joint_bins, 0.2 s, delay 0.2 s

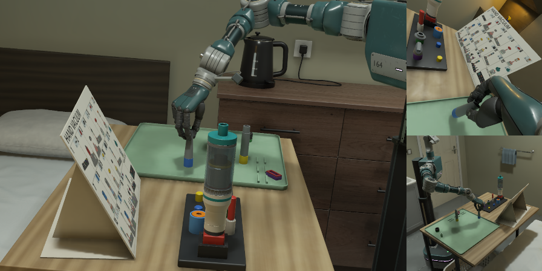R joints 91 64 -115 103 63 -33 34, 559 -246 124, 0 0 -100, 94 35 0, 8, tips 16 33 125, 24 56 126, 6 55 126, -9 40 59, -21 40 54. Torso joints 756. Base. Camera 1275 1102 615, -47 -83 -31, -88 47 7

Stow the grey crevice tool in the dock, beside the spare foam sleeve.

134 104 130 127 117 104 173 0 128 128 128 128 128 128 128 128 128 128 128 128 128 129 127 127 128 128 128
